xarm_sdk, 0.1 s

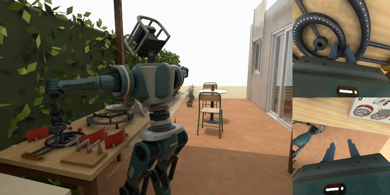R 441 -366 237, -1 0 -100, 79 -61 -1, 40. L 444 453 14, 0 0 -100, -50 86 0, 25. Base. Camera -770 726 471, 75 -64 -16, -65 -76 -3
right.set_servo_cartesian([440.7, -366.3, 237.4, -179.7, 0.2, 52.3])
right.set_gripper_position(311)
left.set_servo_cartesian([443.8, 453.2, 14.1, -179.8, -0.2, -149.9])
left.set_gripper_position(191)
base.move(0.0, 0.0, 0.0)

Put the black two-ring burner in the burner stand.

right.set_servo_cartesian([440.7, -366.3, 237.5, -179.7, 0.2, 52.3])
left.set_servo_cartesian([443.4, 453.8, 19.6, -179.8, -0.2, -149.6])
left.set_gripper_position(0)
base.move(-0.1, 0.0, 0.0)
